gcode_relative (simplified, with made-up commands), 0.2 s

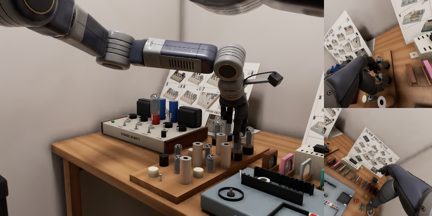R 481 -314 332, 0 0 -100, 100 0 0, 96, tips 15 -12 123, 21 106 124, 4 106 125, -13 107 122, -28 104 102. L 577 41 90, 0 0 -100, -93 -37 0, 38, tips 15 -20 124, 24 -73 125, 6 -73 125, -10 -40 66, -22 -39 59. Base. Camera -147 -355 342, 71 67 -22, 69 -73 0

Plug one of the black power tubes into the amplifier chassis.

T2 G91 G1 X0.1 Y0.4 Z-0.5 A0.0 B0.0 C0.0 S38.4
